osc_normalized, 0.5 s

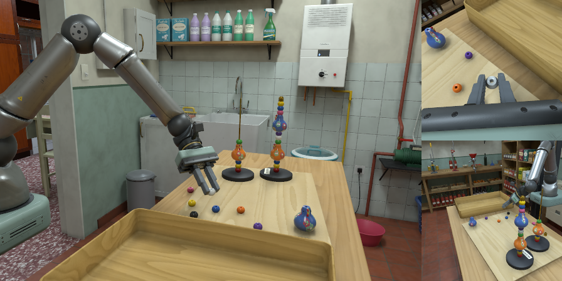R 216 -555 98, -46 -61 -65, -79 61 -1, 21. Camera -515 -803 406, 92 32 -22, 33 -94 2

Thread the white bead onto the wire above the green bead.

[0.602, 0.002, 0.493, 0.002, 0.008, 0.367, 1.00]
